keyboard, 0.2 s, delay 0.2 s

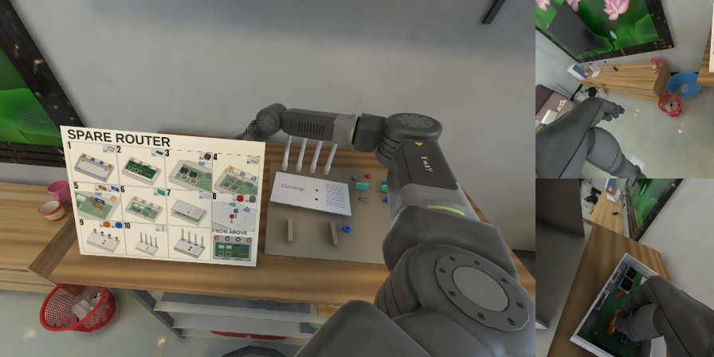R -79 477 514, -6 99 -11, -92 -1 40, 0, tips 15 36 125, 17 49 125, 6 44 74, -10 40 66, -21 39 59. L -483 204 -154, 0 100 0, 76 0 -65, 96, tips 15 12 123, 21 -106 124, 4 -106 125, -13 -107 122, -28 -104 102. Base. Head -39 40. Camera 531, 5 70 71, 100 -7 0

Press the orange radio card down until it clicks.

R> r1 thumb 0 3 -1 index 0 -3 0
